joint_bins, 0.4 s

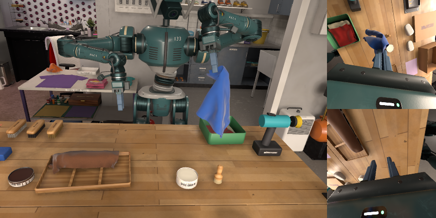R joints 89 57 -93 121 79 -78 -25, 429 -200 172, 21 8 -97, -98 0 -21, 31. L joints 117 32 -93 90 90 -100 -59, 525 174 388, 33 19 -92, 87 -44 22, 3. Torso joints 496. Base. Camera 1352 -60 604, -90 5 -43, 3 100 6

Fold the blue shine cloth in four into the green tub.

128 128 128 128 128 128 128 72 151 92 112 112 139 119 148 6 129 128 128 128
